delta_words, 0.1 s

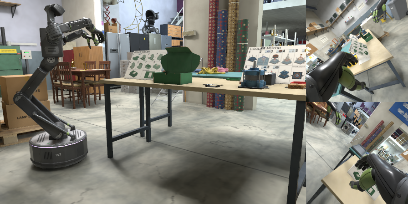R -468 -138 2081, 12 94 32, 34 -35 87, 50, tips 15 14 125, 21 79 125, 4 79 125, -12 80 122, -28 82 109. L -621 -136 2524, 30 94 -19, -80 35 49, 70, tips 15 -4 124, 21 -89 125, 4 -89 126, -13 -90 122, -28 -92 108. Base. Camera 968, 0 18 98, 100 1 0

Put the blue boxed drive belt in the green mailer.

R near 1 tipaway 0 open 1t500499500l500500500 L near 1 tipaway 0 open 1t500500500i500500500m500500500r500500500l500500500 B500502500
